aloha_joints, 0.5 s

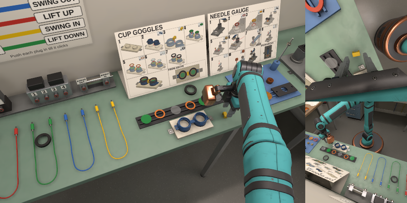R joints 32 0 105 0 75 -111, 559 -309 49, 0 0 -100, -98 19 0, 42. Camera 152 186 821, 56 -21 -80, -30 -95 3
[0.555, -0.003, 1.839, 0.001, 1.305, -1.932, 0.38]

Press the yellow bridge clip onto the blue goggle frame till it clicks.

[0.555, 0.005, 1.883, 0.002, 1.253, -1.931, 0.38]
